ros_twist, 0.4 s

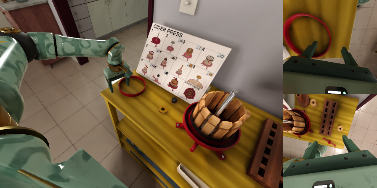R 443 -327 1132, 24 8 -97, 28 -96 -1, 80. L 484 401 841, -1 0 -100, -91 41 1, 80. Base. Camera 147 43 1330, 55 37 -75, 55 -83 0

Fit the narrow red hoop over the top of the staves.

right_twist: {linear: {x: 0.000, y: 0.000, z: 0.000}, angular: {x: 0.00, y: 0.00, z: 0.00}}
right_gripper: {position: 0.080}
left_twist: {linear: {x: -0.001, y: -0.001, z: -0.042}, angular: {x: 0.00, y: 0.01, z: 0.00}}
left_gripper: {position: 0.026}
cmd_vel: {linear: {x: 0.000, y: 0.000}, angular: {z: 0.000}}
